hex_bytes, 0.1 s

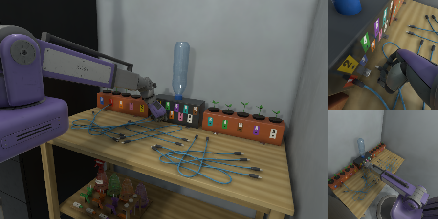R -16 414 1141, -14 85 50, 86 36 -37, 0, tips 18 37 104, 19 58 103, 7 32 69, -8 28 63, -17 31 56. Base. Camera 444, 1 30 96, 100 -5 0

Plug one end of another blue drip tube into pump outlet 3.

84B81081B80C80F7E3FED800800800800800800800800800800800800800800800800800800
